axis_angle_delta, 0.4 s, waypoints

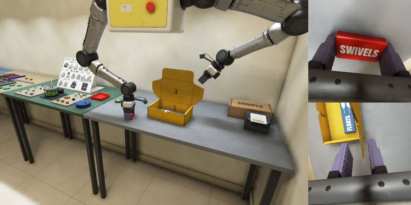R 283 -222 249, 3 61 -79, 100 -5 1, 30. L 93 170 16, 0 0 -100, -96 -27 0, 75. Base. Camera -758 -396 503, 84 39 -37, 43 -90 2

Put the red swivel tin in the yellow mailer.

right position: 0.0 0.0 0.0
left position: 0.0 -0.9 3.7; rotation: -0.10 -0.06 0.99 0.5; gripper: 7.3
base: 0.0 0.0 0.0
